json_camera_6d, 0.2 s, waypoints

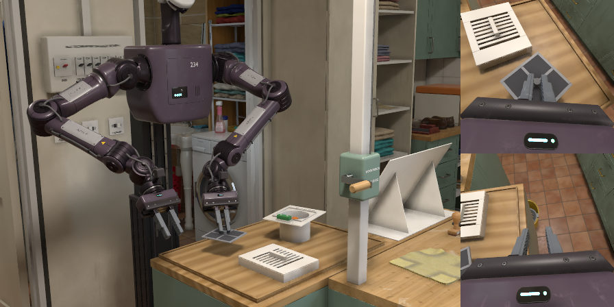R -157 215 1515, 47 79 -39, -77 15 -62, 31. L -18 234 1718, 16 83 -54, -98 5 -20, 13. Base. Camera 648, -2 -98 -20
{"right": {"position": [-0.157, 0.215, 1.515], "rotation": [0.433, -0.593, -0.679, -0.771, 0.147, -0.620], "gripper": 0.031}, "left": {"position": [-0.018, 0.234, 1.718], "rotation": [0.139, -0.557, -0.819, -0.978, 0.053, -0.202], "gripper": 0.013}, "base": [0.000, 0.000, 0.000]}

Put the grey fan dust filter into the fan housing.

{"right": {"position": [-0.157, 0.215, 1.515], "rotation": [0.432, -0.593, -0.679, -0.771, 0.147, -0.619], "gripper": 0.031}, "left": {"position": [0.019, 0.202, 1.732], "rotation": [0.128, -0.555, -0.822, -0.981, 0.051, -0.187], "gripper": 0.000}, "base": [0.000, 0.000, 0.000]}
